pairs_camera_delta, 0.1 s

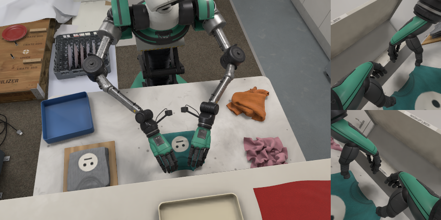R 18 220 1057, 23 82 53, 46 39 -80, 70, tips 15 4 124, 21 89 126, 4 89 125, -13 90 122, -28 91 108. L 116 203 1072, -15 85 50, 25 -46 85, 70, tips 15 -4 124, 21 -89 125, 4 -89 125, -13 -89 121, -27 -88 110. Base. Camera 1093, 2 -53 -85

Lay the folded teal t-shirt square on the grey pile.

R: position x=+3 y=-5 z=+5 rotation rx=+0.1 ry=-0.3 rz=-0.4 grip=+1 thumb thumb_x=+0 thumb_y=+0 thumb_z=+0 index index_x=+0 index_y=+0 index_z=+0 middle middle_x=+0 middle_y=-1 middle_z=+0 ring ring_x=+0 ring_y=+0 ring_z=+0 little little_x=+0 little_y=+0 little_z=+0 | L: position x=+3 y=-6 z=+5 rotation rx=+0.2 ry=-0.1 rz=+0.0 grip=-1 thumb thumb_x=+0 thumb_y=-1 thumb_z=+0 index index_x=+0 index_y=+0 index_z=+0 middle middle_x=+0 middle_y=+0 middle_z=+0 ring ring_x=+0 ring_y=+0 ring_z=+0 little little_x=-1 little_y=-3 little_z=-1 | base forward=+7 left=+0 turn_left=-0.2
